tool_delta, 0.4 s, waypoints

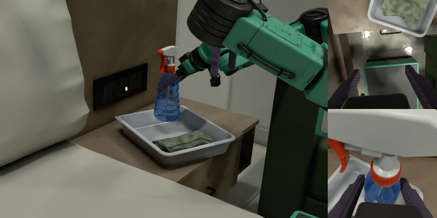R 34 463 1369, -59 70 41, 58 0 82, 61. L 160 309 1067, 0 100 0, 57 0 82, 80. Camera 624, 2 37 93, 100 -5 0

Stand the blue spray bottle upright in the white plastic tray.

R471498527500500500490 L500500500500500500500
